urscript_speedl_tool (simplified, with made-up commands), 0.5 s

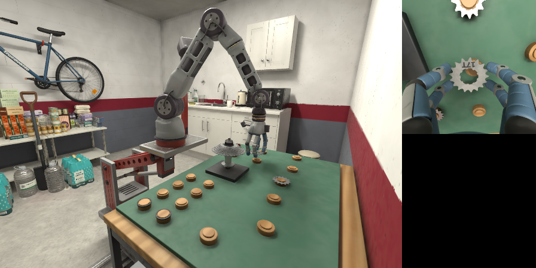R 268 289 822, 1 100 0, 69 0 73, 61, tips 19 -39 147, 18 39 147, -18 39 147, -18 -39 147. Camera 359, 0 24 97, 100 -1 0

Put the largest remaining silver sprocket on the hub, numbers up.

speedl(in_tool([0.029, -0.147, -0.160, 0.01, 0.00, -0.11]), a=5)
rq_move(135)
set_thumb([0.000, 0.000, 0.000])
set_index([0.000, 0.000, 0.000])
set_middle([0.000, 0.000, 0.000])
set_ring([0.000, 0.000, 0.000])
